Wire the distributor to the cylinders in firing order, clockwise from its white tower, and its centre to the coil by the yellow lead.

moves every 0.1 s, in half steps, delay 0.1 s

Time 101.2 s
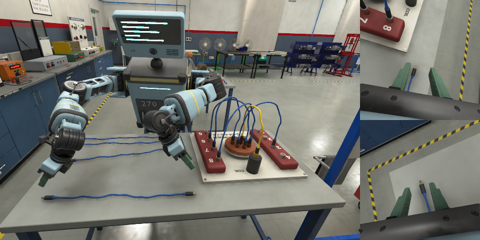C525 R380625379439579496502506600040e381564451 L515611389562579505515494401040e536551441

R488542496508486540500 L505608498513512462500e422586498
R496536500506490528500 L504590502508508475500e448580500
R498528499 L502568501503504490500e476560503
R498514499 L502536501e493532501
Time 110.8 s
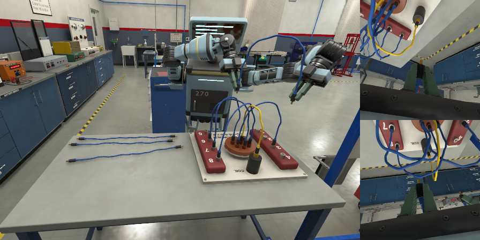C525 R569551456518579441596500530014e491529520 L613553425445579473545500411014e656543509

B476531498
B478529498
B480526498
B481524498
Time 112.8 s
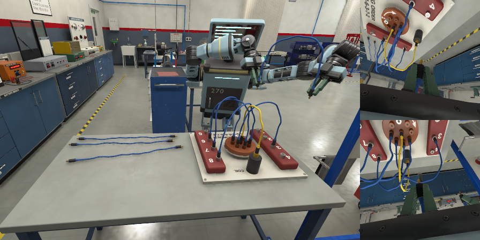C525 R597551474517579441596500528014e520529539 L641553443445579473544500410014e685543526

R500572500 L498572499
R501606498 L498604495
R501620498e481546481 L496616495e537556506
R499628497e485550481 L493626496e531556505
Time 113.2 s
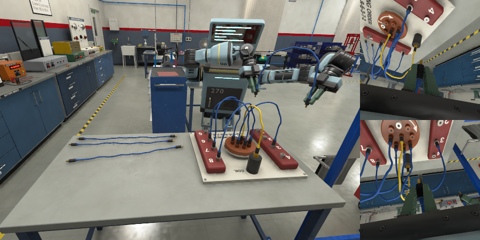C525 R597564474517579441596500528014e517535536 L640566443445579473544500410014e691551527

R498628495e490554481 L488630496e521556502
R501628489e497560480 L484632492e510558498
R503622486e505560482 L480626487498500499500e500554496
R506612480e513560484 L472618485e486550488
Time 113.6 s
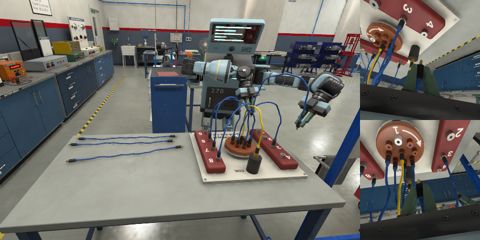C525 R596592472517579441596500528014e514546532 L638594441444579474543501410014e695563528

R507596477e518554487 L467602485
R506572476 L469578486
R506550480 L474554489
R504520488 L486524493
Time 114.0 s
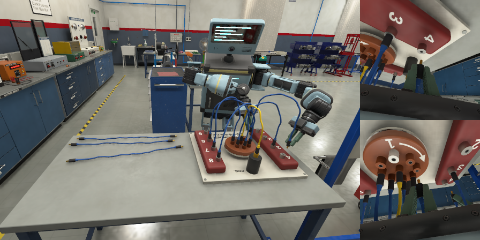C525 R598613467517579441596500528014e518558529 L631617438444579474543500410014e691573525

hold
hold
hold
hold
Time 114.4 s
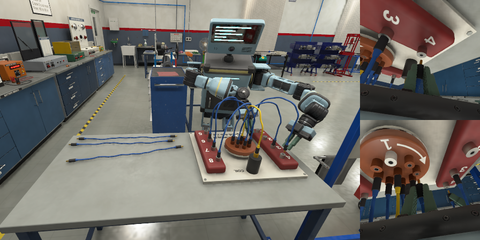C525 R598615466517579441596500528014e519560529 L630620438444579473543500410014e690575524

hold
R498500499
L498498499
hold
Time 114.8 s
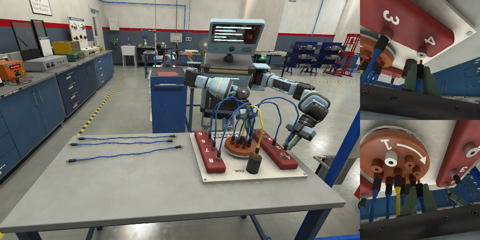C525 R598615466517579441596500528014e518560529 L630620438444579473543500410014e690575524

hold
hold
R500506500 L500506500
R498512499 L499512502
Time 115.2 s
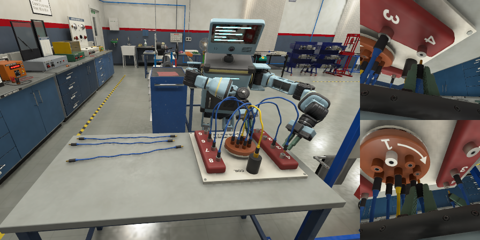C525 R598615466517579441596500528014e518560529 L629619437444579473543500410014e689575524

R498514499 L499514502
R500510500 L500508500
L500504500
hold
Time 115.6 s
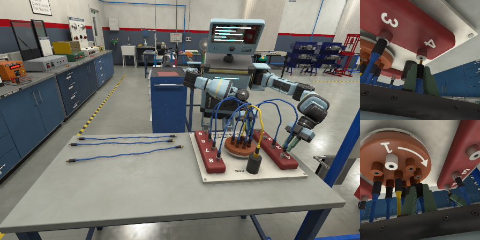C525 R598618466517579441596500528014e518562529 L629622437444579473543500410014e689576524

R500500500
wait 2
R501504498 L499502502
R501508498 L499506502
R500512500 L500512500
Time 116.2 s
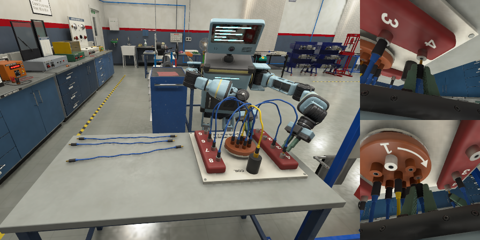C525 R598619465517579441596500528014e519562529 L629622438444579473543500410014e689576524

R500512500 L500514500
R500518500 L500518500
R500526500502500501500 L500524500501500498500
R500536500 L500532500504500497500
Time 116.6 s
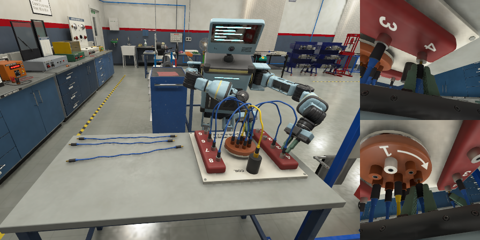C525 R598620466517578440596500528014e519563529 L629624438444578473543499410014e689577524

R501532498505500503500e510512498 L500532500505500496500
R501532498e510510498 L500532500
R501528498506500501500e504506500
hold
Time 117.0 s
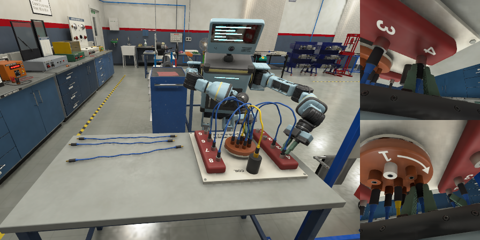C525 R598623466517578440596500528014e519564528 L629626438445579473544499410014e689578524

hold
R500516500 L498516499504502497500
R498508499504500502500 L498510499
R498502499502500501500 L498504499503500499500
R498498499 L498498499
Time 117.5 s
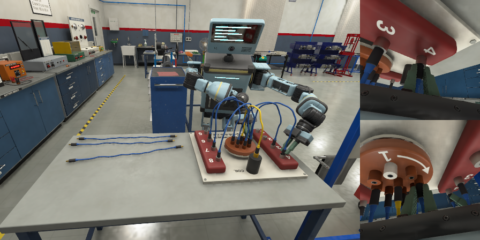C525 R598623466517579441596500528014e519564528 L629626438444579473543500410014e689578524

R498496499
L498496499500500500500
hold
hold
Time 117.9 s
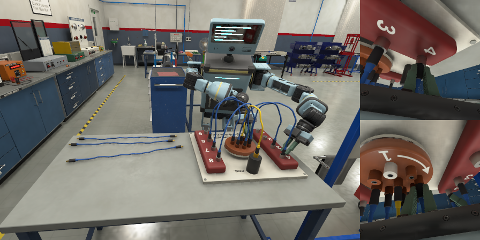C525 R598623466517579441596500528014e519564528 L629626438444579474543500410014e689578524

R498498499500500500510 L498498499498500499510
L498500499
L500504500500500500500
L500506500
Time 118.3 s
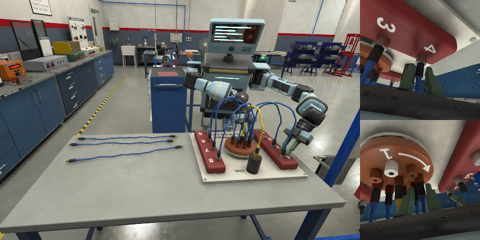C525 R598622465517579441596500528024e519564529 L629626438445579473543500410024e689578524

R502504501
R499500502 L502498501
R498486508 L511484506
R496468516 L520466510e522478509
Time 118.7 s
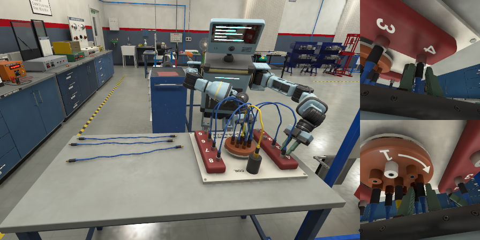C525 R598622465517579441596500528024e519564529 L629626437445579474543500410024e688578524

R493444521 L527438514e528466512
R493426523 L530416516e528460515
R493406521 L528396512e522454514
R495396518500500500500 L523386512e513450509
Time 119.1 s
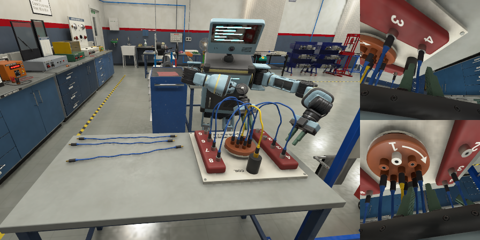C525 R596609470517579441596500528024e515557530 L635611440445579473543500410024e694572526

R496388512 L516378508e501448503
R498384508 L511374506e491446500
R497386505500502500500 L507378504e483446498
R496386503 L504380505502502501500e475446496
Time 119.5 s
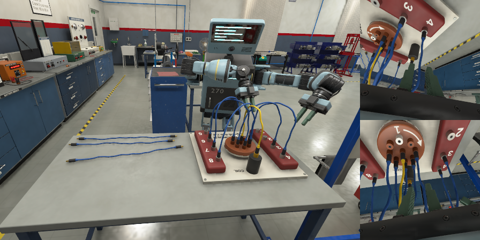C525 R596585473517579441596500528024e513544533 L638585442445579473543500410024e695560527

R497386501 L504380502e463442492
R500388500 L502384501e457440491
R500404500 L499398502e455446495
R500426500 L500424500500500500500e459454497
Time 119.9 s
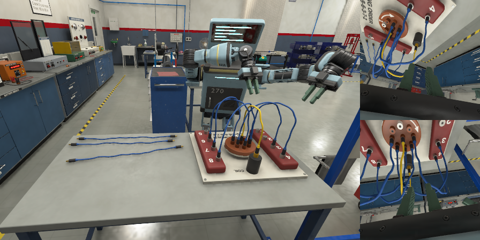C525 R595560474517579441596500528024e516533537 L639559442444579474543500410024e688548526

R499460497 L501458498e472476497
Le489494499
hold
L498502499
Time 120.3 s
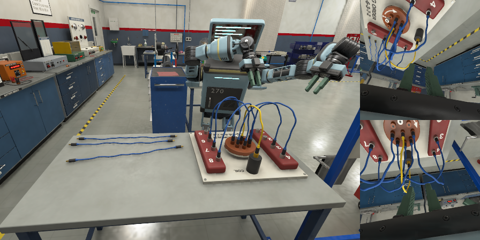C525 R595553474517579441596500528024e518529539 L639551442445579474543500410024e682542525

hold
B503497498
B508493495
B513488491
